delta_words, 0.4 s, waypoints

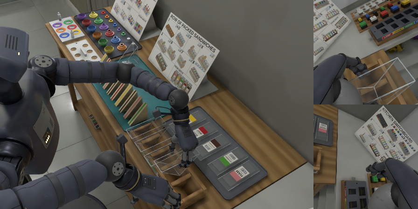R -3 809 429, 0 100 0, 100 0 1, 96, tips 15 -12 123, 21 106 124, 4 106 125, -13 107 122, -28 104 102. L 80 959 680, -22 96 -14, -52 1 86, 53, tips 15 -13 124, 24 -81 125, 6 -81 125, -10 -43 56, -22 -41 51. Base. Camera 1111, 0 71 71, 100 0 0

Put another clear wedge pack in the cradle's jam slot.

R right 1 away 1 L down 8 away 1 tipaway 0 close 14t501485498i499508499m500507498r500500500l501501501
